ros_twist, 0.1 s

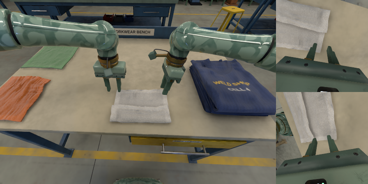R 499 -115 892, -18 15 -97, 98 1 -18, 35. L 499 104 895, -15 1 -99, 6 100 0, 35. Base. Head 0 52. Camera 187 0 1264, 62 0 -78, 0 -100 0

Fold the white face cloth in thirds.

right_twist: {linear: {x: 0.009, y: -0.003, z: -0.005}, angular: {x: -0.12, y: -0.11, z: 0.00}}
right_gripper: {position: 0.035}
left_twist: {linear: {x: 0.008, y: 0.000, z: 0.000}, angular: {x: 0.02, y: -0.12, z: 0.61}}
left_gripper: {position: 0.035}
cmd_vel: {linear: {x: 0.000, y: 0.000}, angular: {z: 0.00}}
head: {pan: 0.00, tilt: 0.00}
